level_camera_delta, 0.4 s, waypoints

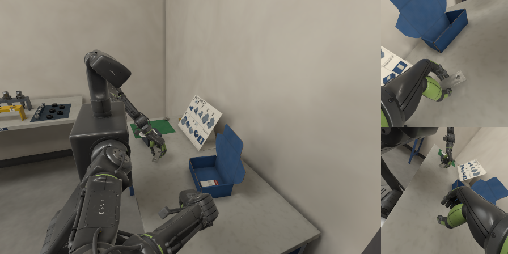R 11 603 502, -5 99 16, -21 -17 96, 31, tips 15 24 124, 21 70 125, 4 70 125, -12 70 122, -28 72 109. L -161 709 1004, 1 99 -12, -98 4 18, 27, tips 15 -24 124, 24 -66 126, 6 -66 125, -10 -40 59, -21 -39 54. Base. Camera 1569, 2 45 89, 100 -5 0

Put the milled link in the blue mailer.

R500500499500500500499m500501500l500500500 L500473499500500500486t501483495i499509498m500508497r500499498l500499498 B500500500
